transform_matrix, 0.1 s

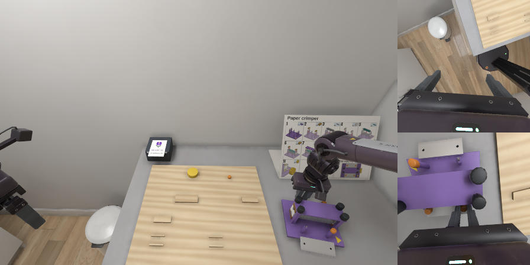R 384 -534 75, -1 0 -100, 50 87 0, 15. L 453 270 351, 0 0 -100, -71 -70 0, 110. Base. Camera 136 -29 737, 73 -25 -64, -32 -95 0
right matrix: -0.867 0.498 -0.005 0.384 0.498 0.867 -0.002 -0.534 0.004 -0.004 -1.000 0.075; gripper: 0.015
left matrix: 0.699 -0.715 -0.004 0.453 -0.715 -0.699 -0.002 0.270 -0.001 0.004 -1.000 0.351; gripper: 0.110
base: 0.000 0.000 0.000

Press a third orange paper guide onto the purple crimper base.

right matrix: -0.868 0.497 -0.004 0.384 0.497 0.868 -0.002 -0.534 0.002 -0.004 -1.000 0.074; gripper: 0.009
